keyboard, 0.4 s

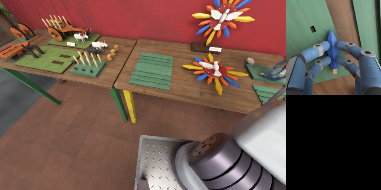R 816 413 429, 1 100 -1, -53 0 -85, 12, tips 19 -14 146, 18 14 145, -18 14 145, -18 -13 146. Base. Camera 1299, 0 83 56, 100 0 0

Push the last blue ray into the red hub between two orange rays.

> a60 r35 w35 q18 x12 thumb 0 4 -2 index 0 -6 -2 middle 0 -5 -3 ring 0 5 -3
